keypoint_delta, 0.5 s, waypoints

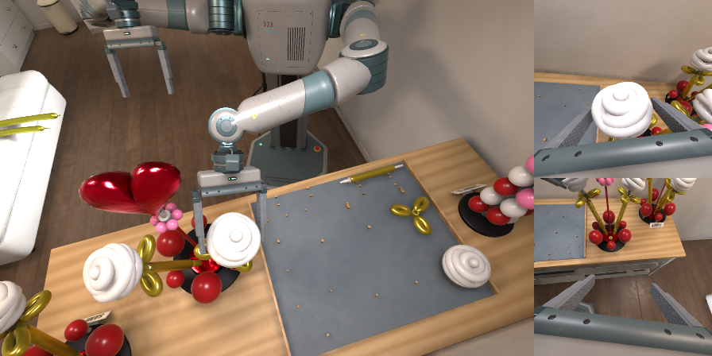R -390 486 617, 2 87 -50, -100 0 -3, 128. L -111 557 174, -2 69 -72, -91 -32 -28, 128. Base. Camera 882, -5 85 52, 100 6 0

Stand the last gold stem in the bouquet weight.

R500500500505500501496499501 L529401598480573583506504511 B500500500
